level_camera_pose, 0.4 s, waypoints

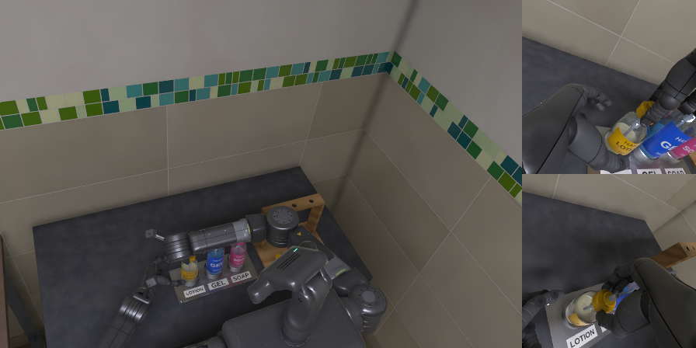R -61 1243 810, 0 100 0, 40 0 92, 25, tips 15 26 124, 24 68 125, 5 65 125, -10 42 56, -22 42 51. L -107 1286 779, 74 45 49, 56 -1 -83, 80, tips 15 1 124, 24 -94 125, 6 -94 125, -10 -40 66, -22 -39 59. Base. Camera 1382, 10 71 69, 99 -13 0
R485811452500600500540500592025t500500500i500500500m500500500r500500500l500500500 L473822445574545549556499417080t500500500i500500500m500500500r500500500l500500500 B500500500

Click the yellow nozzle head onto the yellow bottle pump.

R485810452500600500534500594011t503524492i498487496m500489495r500499501l501498501 L471814445575552542544508411080l501500498
